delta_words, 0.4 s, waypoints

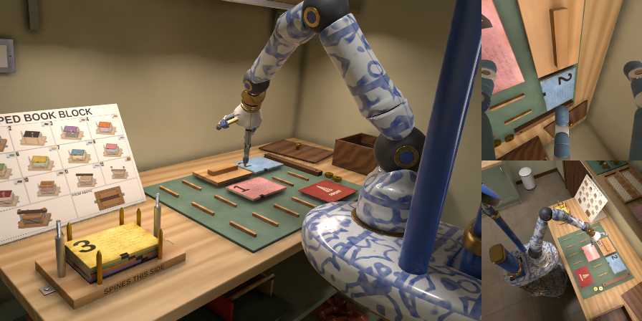R 34 340 1300, -8 81 58, -14 -59 80, 112, tips 0 -90 144, 75 43 144, -13 8 147. Base. Camera 508, 2 31 95, 100 -8 0

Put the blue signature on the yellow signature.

R right 61 down 36 away 128 tipnear 14 tipright 14 open 1t500499500i500500500m500500500 B500500500
